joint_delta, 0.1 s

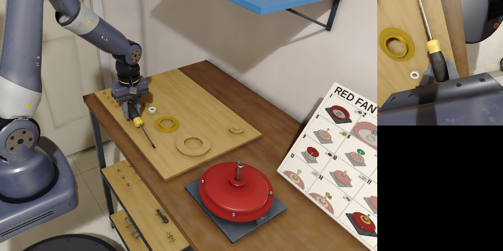R joints -14 30 104 0 46 105, 425 96 54, -1 0 -100, -100 2 1, 32. Torso joints 498. Base. Camera 52 -738 715, 46 63 -62, 82 -57 3

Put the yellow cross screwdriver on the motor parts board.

R493528505504465504497 B500500500
